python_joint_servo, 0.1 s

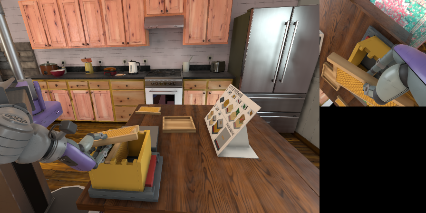R joints 56 95 283 48 -108 58, 590 -478 229, 39 92 -11, 23 -21 -95, 14, tips 15 32 122, 21 61 122, 3 61 123, -13 60 120, -28 59 108. Torso joints 696. Base. Camera 716 -886 494, 8 93 -37, 99 -10 -3
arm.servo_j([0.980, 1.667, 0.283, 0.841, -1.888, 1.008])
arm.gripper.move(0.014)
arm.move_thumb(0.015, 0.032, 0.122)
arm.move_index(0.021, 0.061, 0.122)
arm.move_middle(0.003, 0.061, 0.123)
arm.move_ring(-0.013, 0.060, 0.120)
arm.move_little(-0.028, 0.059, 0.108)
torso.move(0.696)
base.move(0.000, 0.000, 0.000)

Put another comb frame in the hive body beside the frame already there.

arm.servo_j([0.961, 1.702, 0.279, 0.812, -1.866, 0.872])
arm.gripper.move(0.000)
arm.move_thumb(0.017, 0.050, 0.115)
arm.move_index(0.020, 0.054, 0.121)
arm.move_middle(0.004, 0.056, 0.121)
arm.move_ring(-0.012, 0.057, 0.119)
arm.move_little(-0.028, 0.058, 0.108)
